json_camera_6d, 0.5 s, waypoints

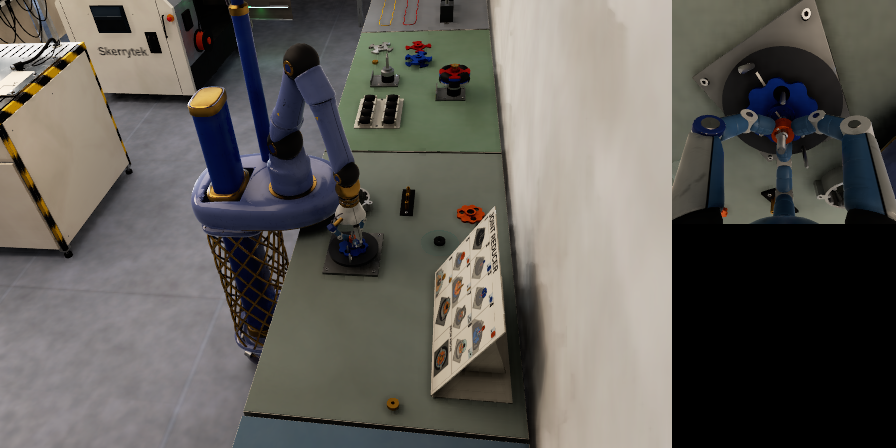R 53 49 1781, 9 76 64, -38 -57 73, 19, tips 0 -19 132, 15 9 131, -13 8 132. Base. Camera 1249, -9 -76 -65
{"arm": {"position": [0.053, 0.049, 1.781], "rotation": [-0.921, 0.311, -0.235, -0.378, -0.566, 0.732], "gripper": 0.019, "thumb": [0.000, -0.019, 0.132], "index": [0.015, 0.009, 0.131], "middle": [-0.013, 0.008, 0.132]}, "base": [0.000, 0.000, 0.000]}

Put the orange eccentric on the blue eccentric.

{"arm": {"position": [0.054, 0.058, 1.788], "rotation": [-0.921, 0.312, -0.234, -0.378, -0.566, 0.733], "gripper": 0.004, "thumb": [0.000, -0.014, 0.129], "index": [0.006, 0.003, 0.126], "middle": [-0.005, 0.003, 0.127]}, "base": [0.000, 0.000, 0.000]}
